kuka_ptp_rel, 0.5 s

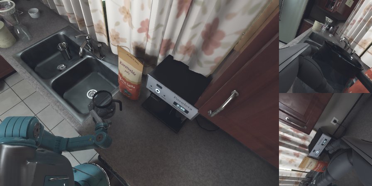R joints 73 35 -32 106 -79 64 -82, 443 -38 1412, -33 94 0, 85 30 -43, 96, tips 15 -12 123, 21 106 124, 4 106 125. L joints -5 1 -1 122 -81 -109 148, 279 453 1042, 41 85 -33, 90 -43 0, 96, tips 15 17 120, 21 -111 121, 4 -114 121. Torso joints 409. Camera 401 65 1842, 10 49 -86, 99 -9 7

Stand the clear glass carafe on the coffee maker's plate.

R: PTP_REL {A1 -0.02, A2 0.02, A3 0.01, A4 0.05, A5 0.00, A6 -0.01, A7 0.02}
L: PTP_REL {A1 11.10, A2 1.31, A3 -5.33, A4 -11.53, A5 5.48, A6 8.88, A7 -0.46}
